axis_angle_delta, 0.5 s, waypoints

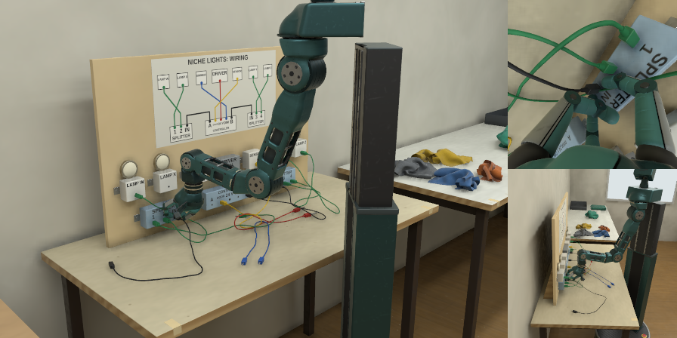R 477 -265 62, 47 -48 -74, 52 -53 67, 34, tips 0 29 107, 22 13 146, -19 11 148. Base. Camera 151 1479 735, 4 -96 -28, -100 -3 -1

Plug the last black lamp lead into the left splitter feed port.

position: -0.6 0.6 0.0; rotation: -0.37 -0.57 0.73 0.1; gripper: 4.1; thumb: 0.0 0.0 -0.1; index: 0.2 0.2 0.4; middle: -0.3 0.2 0.0
base: 0.0 0.0 0.0
